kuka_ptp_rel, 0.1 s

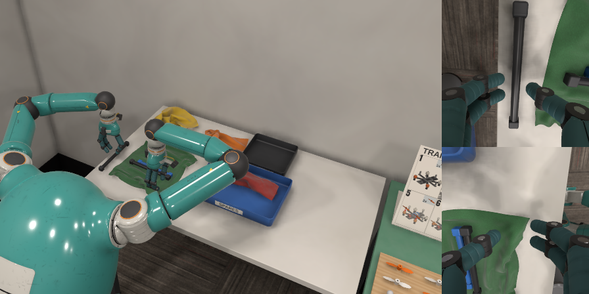R joints 131 71 -76 129 110 -88 -92, 385 -125 79, -1 0 -100, -100 1 1, 36, tips 0 -27 145, 12 27 147, -12 26 147. L joints 110 66 -60 111 -84 99 -19, 490 154 43, 0 0 -100, 0 -100 0, 26, tips 0 22 145, 12 -21 146, -12 -20 147. Torso joints 313. Base. Camera -546 -745 1163, 71 29 -64, 42 -91 5

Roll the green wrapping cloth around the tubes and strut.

L: PTP_REL {A1 -0.31, A2 -0.11, A3 -0.15, A4 0.01, A5 -0.36, A6 -0.28, A7 -0.02}
L: GRIP(22.1)
